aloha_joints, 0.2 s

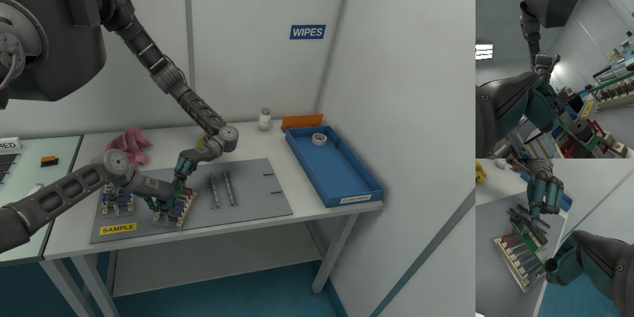R joints -1 57 -65 133 163 61 -109, 264 -145 899, 2 1 -100, 97 24 2, 16, tips 15 25 125, 14 69 126, 7 43 74, -10 40 66. L joints 24 17 -56 72 114 -86 -105, 290 -48 931, -47 -54 -70, 47 52 -71, 0, tips 21 -44 80, 17 -48 124, 6 -44 74, -10 -40 66. Torso joints 518. Base. Camera 484 -707 1568, 0 78 -63, 100 5 5
[0.425, 0.295, -0.972, 1.257, 1.983, -1.506, -1.827, 0.00, 0.021, -0.044, 0.080, 0.017, -0.048, 0.124, 0.006, -0.044, 0.074, -0.010, -0.040, 0.066, -0.026, 0.995, -1.140, 2.313, 2.845, 1.069, -1.897, 0.17, 0.015, 0.025, 0.125, 0.014, 0.069, 0.126, 0.007, 0.043, 0.074, -0.010, 0.040, 0.066, 0.518, 0.000, 0.000, 0.000]

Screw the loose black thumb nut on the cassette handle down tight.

[0.420, 0.293, -0.976, 1.243, 1.970, -1.497, -1.839, 0.00, 0.021, -0.044, 0.080, 0.021, -0.033, 0.118, 0.007, -0.043, 0.075, -0.010, -0.040, 0.066, 0.032, 1.017, -1.203, 2.312, 2.853, 1.067, -1.867, 0.15, 0.015, 0.026, 0.124, 0.015, 0.067, 0.125, 0.007, 0.043, 0.074, -0.010, 0.040, 0.065, 0.519, 0.000, 0.000, 0.000]
